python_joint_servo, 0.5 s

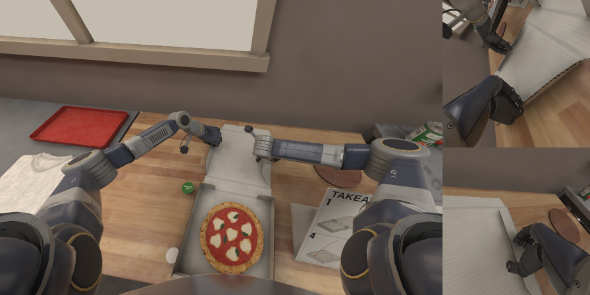R joints 38 72 -112 95 37 -84 131, 496 -196 29, 8 14 -99, 55 -83 -7, 44, tips 15 18 124, 21 76 125, 4 76 125, -13 77 121, -28 79 109. L joints 28 61 -85 65 92 -51 -81, 569 36 36, 35 -5 -94, 15 99 1, 0, tips 15 -32 124, 21 -45 123, 3 -45 122, -12 -47 122, -28 -48 109. Torso joints 596. Base. Head 0 54. Camera 105 0 648, 59 0 -81, 0 -100 0
right.servo_j([0.669, 1.261, -1.957, 1.661, 0.647, -1.462, 2.283])
right.gripper.move(0.044)
right.move_thumb(0.015, 0.018, 0.124)
right.move_index(0.021, 0.076, 0.125)
right.move_middle(0.004, 0.076, 0.125)
right.move_ring(-0.013, 0.077, 0.121)
right.move_little(-0.028, 0.079, 0.109)
left.servo_j([0.490, 1.061, -1.482, 1.129, 1.598, -0.887, -1.413])
left.gripper.move(0.000)
left.move_thumb(0.015, -0.032, 0.124)
left.move_index(0.021, -0.045, 0.123)
left.move_middle(0.003, -0.045, 0.122)
left.move_ring(-0.012, -0.047, 0.122)
left.move_little(-0.028, -0.048, 0.109)
torso.move(0.596)
base.move(0.000, 0.000, 0.000)
head.move(0.001, 0.941)

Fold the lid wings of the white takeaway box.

right.servo_j([0.678, 1.245, -1.949, 1.639, 0.672, -1.417, 2.248])
right.gripper.move(0.043)
right.move_middle(0.004, 0.077, 0.125)
right.move_little(-0.027, 0.078, 0.109)
left.servo_j([0.478, 1.057, -1.485, 1.119, 1.600, -0.885, -1.411])
left.move_thumb(0.017, -0.059, 0.113)
left.move_index(0.020, -0.038, 0.119)
left.move_middle(0.005, -0.040, 0.119)
